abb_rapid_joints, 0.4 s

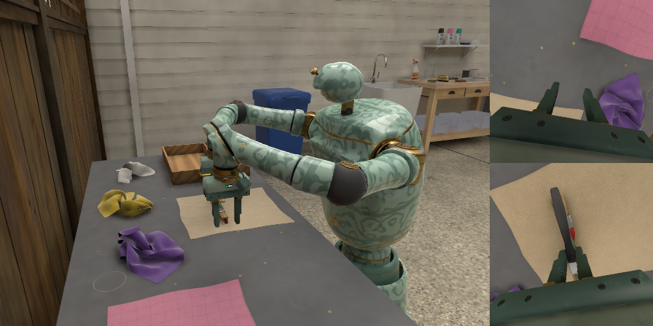R joints 118 28 -97 94 133 -106 13, 558 -113 78, 0 1 -100, -100 7 0, 17. L joints 114 31 -84 81 137 -124 4, 609 174 122, 1 0 -100, 100 -1 1, 44. Torso joints 166. Base. Camera 823 948 563, -30 -89 -33, -95 32 0
T_ROB_R: MoveAbsJ [118.3,28.3,-96.9,94.3,133.0,-105.7,12.8], vmax, fine, tool0;
T_ROB_R: g_MoveTo 17.0;
T_ROB_L: MoveAbsJ [114.0,30.9,-83.9,81.4,137.4,-124.0,4.0], vmax, fine, tool0;
T_ROB_L: g_MoveTo 44.3;
Set_torso [166.1];
Set_base [0.0,0.0,0.0];

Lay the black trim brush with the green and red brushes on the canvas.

T_ROB_R: MoveAbsJ [114.1,27.2,-96.3,93.9,128.4,-103.5,9.0], vmax, fine, tool0;
T_ROB_R: g_MoveTo 10.4;
Set_base [0.0,0.1,0.0];
